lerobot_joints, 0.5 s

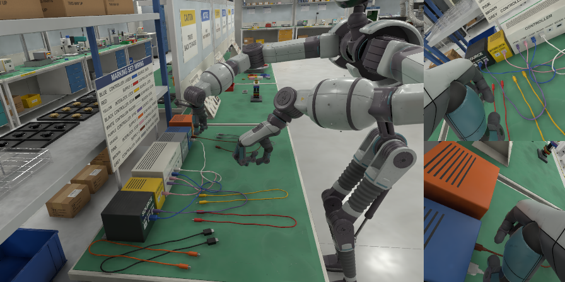R joints 102 19 -105 71 78 -97 155, 794 -98 65, 3 16 -99, -19 -97 -16, 14, tips 25 33 134, 26 80 135, 9 54 93. L joints 123 95 -119 135 44 -62 67, 507 447 176, 0 1 -100, -97 -26 0, 10, tips 24 -36 133, 26 -80 135, 9 -54 93. Torso joints 510. Base. Camera 501 1360 675, 14 -90 -40, -99 -13 -5
{"right_j1.pos": 102.2, "right_j2.pos": 18.6, "right_j3.pos": -104.7, "right_j4.pos": 70.6, "right_j5.pos": 77.9, "right_j6.pos": -97.3, "right_j7.pos": 154.9, "right_grip.pos": 12, "right_thumb_x.pos": 24.6, "right_thumb_y.pos": 33.1, "right_thumb_z.pos": 134.2, "right_index_x.pos": 26.3, "right_index_y.pos": 80.1, "right_index_z.pos": 135.1, "right_middle_x.pos": 8.7, "right_middle_y.pos": 54.3, "right_middle_z.pos": 92.7, "left_j1.pos": 122.6, "left_j2.pos": 95.4, "left_j3.pos": -119.0, "left_j4.pos": 134.7, "left_j5.pos": 43.7, "left_j6.pos": -62.3, "left_j7.pos": 67.1, "left_grip.pos": 9, "left_thumb_x.pos": 24.3, "left_thumb_y.pos": -36.2, "left_thumb_z.pos": 132.8, "left_index_x.pos": 25.9, "left_index_y.pos": -79.9, "left_index_z.pos": 135.2, "left_middle_x.pos": 8.8, "left_middle_y.pos": -54.3, "left_middle_z.pos": 92.5, "t1.pos": 510.4, "forward.pos": 0.0, "left.pos": 0.0, "turn_left.pos": 0.0}

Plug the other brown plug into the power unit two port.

{"right_j1.pos": 108.7, "right_j2.pos": 27.4, "right_j3.pos": -109.6, "right_j4.pos": 94.7, "right_j5.pos": 75.3, "right_j6.pos": -105.0, "right_j7.pos": 159.1, "right_grip.pos": 9, "right_thumb_x.pos": 24.7, "right_thumb_y.pos": 36.1, "right_thumb_z.pos": 133.9, "right_index_x.pos": 26.3, "right_index_y.pos": 79.9, "right_index_z.pos": 135.0, "right_middle_x.pos": 8.0, "right_middle_y.pos": 54.9, "right_middle_z.pos": 92.9, "left_j1.pos": 118.1, "left_j2.pos": 69.6, "left_j3.pos": -120.4, "left_j4.pos": 135.5, "left_j5.pos": 38.9, "left_j6.pos": -79.8, "left_j7.pos": 104.7, "left_grip.pos": 9, "left_thumb_x.pos": 24.3, "left_thumb_y.pos": -36.3, "left_thumb_z.pos": 132.8, "left_index_x.pos": 25.8, "left_index_y.pos": -80.1, "left_index_z.pos": 135.2, "left_middle_x.pos": 8.8, "left_middle_y.pos": -54.3, "left_middle_z.pos": 92.7, "t1.pos": 510.3, "forward.pos": -0.1, "left.pos": -0.1, "turn_left.pos": 0.0}
